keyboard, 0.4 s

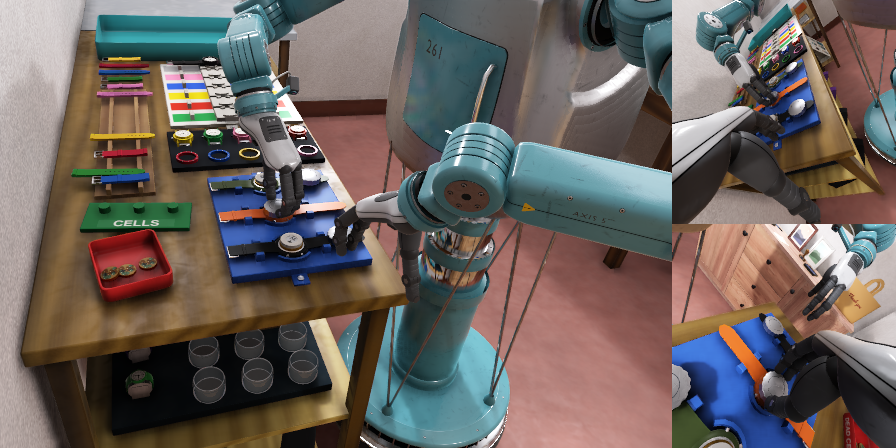R -43 456 699, -1 100 0, 51 1 -86, 32, tips 14 23 124, 24 70 125, 6 71 125. L 99 424 516, 1 100 -1, 66 -2 -75, 96, tips 16 12 123, 24 -106 124, 6 -106 126. Base. Camera 1297, 6 57 82, 99 -11 0

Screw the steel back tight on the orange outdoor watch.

R> a1 r7 x15 thumb 0 -7 2 index 0 2 1 middle 0 4 1
